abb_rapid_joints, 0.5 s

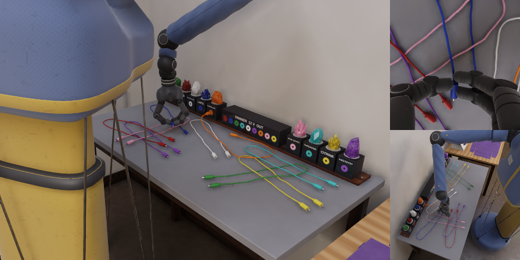R joints 81 17 -124 101 -59 -18 -126, 628 -42 43, 5 -7 -100, 48 -87 8, 2, tips 0 -14 158, 15 7 160, -15 13 159. Torso joints 919. Base. Camera -837 -649 723, 86 30 -41, 34 -94 2
MoveAbsJ [81.4,17.1,-123.6,100.9,-59.5,-18.2,-126.1], vmax, fine, tool0;
g_MoveTo 1.8;
Set_thumb [0.0,-14.4,157.6];
Set_index [15.2,6.6,159.5];
Set_middle [-15.2,13.1,159.4];
Set_torso [918.5];
Set_base [0.0,0.0,0.0];

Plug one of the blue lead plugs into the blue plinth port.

MoveAbsJ [80.8,18.1,-116.2,98.6,-68.8,-13.0,-85.7], vmax, fine, tool0;
g_MoveTo 0.0;
Set_thumb [0.0,7.5,142.8];
Set_index [15.2,-12.0,147.5];
Set_middle [-15.2,-6.1,148.3];
Set_base [0.0,0.1,0.0];
